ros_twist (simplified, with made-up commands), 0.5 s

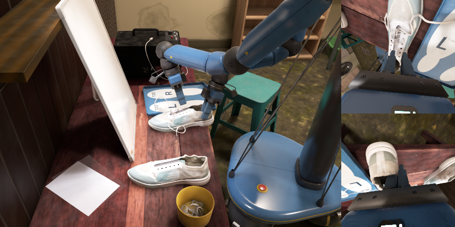R 383 72 57, 24 39 -89, -58 79 19, 9. L 482 63 106, -39 17 -90, 36 -88 -32, 19. Base. Camera 239 1090 825, 22 -77 -60, -96 -28 1

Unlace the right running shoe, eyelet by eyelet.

right_twist: {linear: {x: 0.000, y: 0.000, z: 0.000}, angular: {x: 0.00, y: 0.00, z: 0.00}}
right_gripper: {position: 0.000}
left_twist: {linear: {x: 0.010, y: 0.005, z: -0.043}, angular: {x: 0.00, y: 0.00, z: 0.00}}
left_gripper: {position: 0.010}
cmd_vel: {linear: {x: 0.000, y: 0.000}, angular: {z: 0.000}}
